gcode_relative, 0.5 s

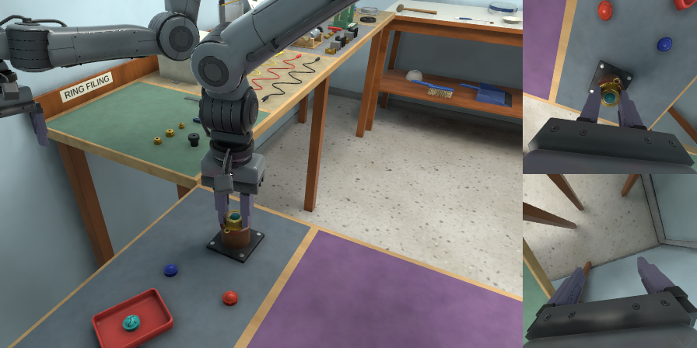R 479 -460 98, 13 10 -99, 99 -12 12, 94. L 415 33 65, 0 0 -100, 23 -97 0, 32. Base. Camera 855 318 515, -73 -39 -57, -47 88 1

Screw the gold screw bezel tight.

T2 G91 G1 X-0.5 Y0.2 Z-0.2 A-0.2 B0.4 C-58.4 S21.2
